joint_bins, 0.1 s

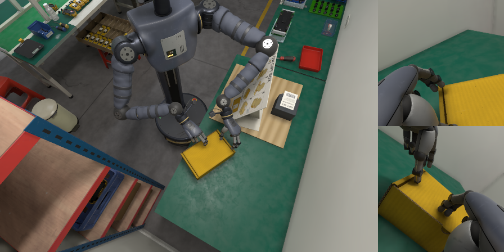R joints 19 33 -52 119 -9 -62 54, 502 -80 869, 37 8 -93, 90 20 38, 75, tips 15 2 124, 24 91 126, 7 91 125, -10 41 66, -21 39 60. L joints 86 25 -119 101 15 -58 137, 599 31 896, 29 -38 -88, -94 -27 -20, 66, tips 17 -7 125, 24 -88 126, 7 -88 125, -10 -41 66, -21 -40 59. Torso joints 726. Base. Camera 798 -252 1815, -38 15 -91, 49 87 -6

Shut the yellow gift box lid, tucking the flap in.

131 125 126 125 129 130 126 197 128 128 128 128 128 128 128 128 128 128 128 128 128 128 128 130 132 127 131 130 126 128 179 125 129 128 128 128 128 128 128 128 128 128 128 128 128 128 127 128 128 125
